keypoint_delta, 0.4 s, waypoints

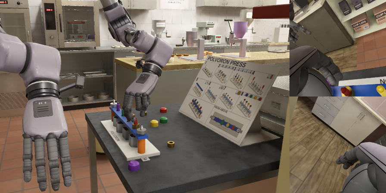R -171 273 495, 0 100 0, 36 0 -93, 96, tips 15 -12 123, 26 105 124, 5 106 125, -16 106 122, -40 102 103. L -26 282 841, 1 100 0, 63 0 78, 39, tips 15 -19 124, 23 -74 126, 5 -73 125, -12 -41 61, -27 -39 56. Base. Camera 397, 0 25 97, 100 0 0

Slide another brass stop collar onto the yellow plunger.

R500500500 L551499506502500504496500496t500502500i500498500m500498500r500501505l500501503 B500500500
